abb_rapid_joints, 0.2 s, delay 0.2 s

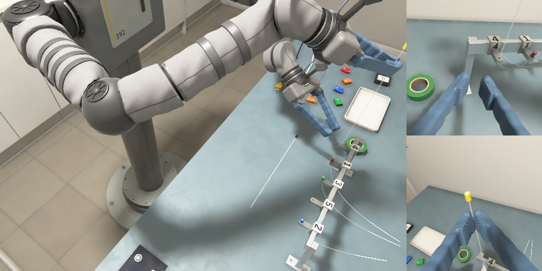R joints 92 20 -71 81 72 -62 -128, 768 32 392, 77 47 -43, 51 -86 -1, 0. L joints 66 37 -79 100 32 -55 -102, 724 88 120, 84 -30 -44, -34 -94 0, 16. Camera 718 -556 750, -34 53 -78, 84 55 0
T_ROB_R: MoveAbsJ [91.9,20.5,-71.2,80.9,71.7,-62.1,-127.5], vmax, fine, tool0;
T_ROB_R: g_MoveTo 0.0;
T_ROB_L: MoveAbsJ [65.8,37.4,-78.8,99.8,31.7,-54.7,-101.7], vmax, fine, tool0;
T_ROB_L: g_MoveTo 15.8;

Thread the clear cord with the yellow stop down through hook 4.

T_ROB_R: MoveAbsJ [90.7,20.8,-71.5,81.7,70.2,-61.3,-127.0], vmax, fine, tool0;
T_ROB_L: MoveAbsJ [65.8,37.3,-78.8,99.8,31.8,-54.7,-101.7], vmax, fine, tool0;
